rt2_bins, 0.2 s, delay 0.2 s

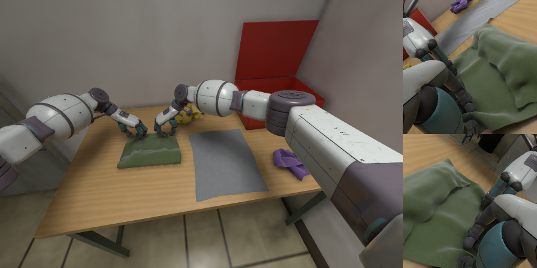R 834 36 819, 1 1 -100, 0 100 1, 16, tips 22 42 151, 30 76 153, 6 81 153. L 848 206 818, 0 -2 -100, 20 98 -2, 12, tips 22 -45 150, 29 -75 152, 6 -80 153. Base. Head -12 45. Camera 204 -17 1421, 69 -15 -71, -21 -98 0

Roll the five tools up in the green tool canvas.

0 128 128 128 128 128 128 255 127 123 131 128 130 129 128 128 129 128 128 128 128 128 128 255 127 134 132 128 126 130 127 128 129 128 128 128 128 128
